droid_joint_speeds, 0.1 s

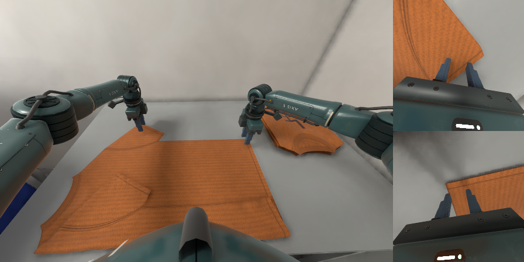R joints 82 34 -91 73 -95 82 -53, 559 -215 36, 0 0 -100, -100 -3 0, 35. L joints 86 18 -105 30 -78 79 -76, 644 263 36, 0 0 -100, 100 4 0, 37. Torso joints 326. Base. Head 0 42. Camera 113 0 481, 74 0 -67, 0 -100 0

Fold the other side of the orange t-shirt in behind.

[-0.04, -0.01, -0.01, -0.02, -0.02, -0.04, -0.01, 0.68, -0.06, -0.07, 0.01, -0.15, 0.01, -0.02, -0.08, 0.66, 0.000, 0.000, 0.000, 0.00, 0.00, 0.00]
